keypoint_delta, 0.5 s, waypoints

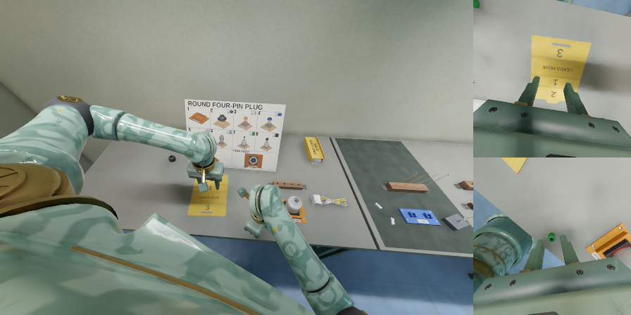R 73 580 168, 0 100 0, 58 0 82, 32. L -101 523 298, 0 100 0, -99 0 13, 48. Base. Head 28 50. Camera 621, 0 77 64, 100 0 0

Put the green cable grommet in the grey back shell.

R501517499516499526480499474 L489502508499501496500501504 B500500500
